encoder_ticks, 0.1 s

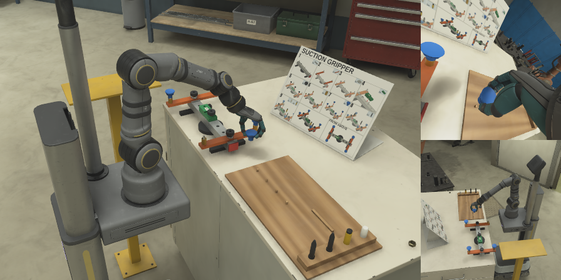R joints -16 -4 -4 126 -44 39 75, 446 13 1040, 0 0 -100, 83 -55 0, 26, tips 13 20 104, 20 58 105, 5 58 105. Torso joints 576. Base. Camera -215 -1050 1885, 35 74 -57, 90 -43 1
1867,1998,2003,3480,1551,2491,2906,26,13,20,104,20,58,105,5,58,105,576,0,0,2048

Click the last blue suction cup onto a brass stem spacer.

1809,1934,2088,3534,1556,2605,3046,11,14,32,101,19,50,103,5,53,103,576,0,0,2048
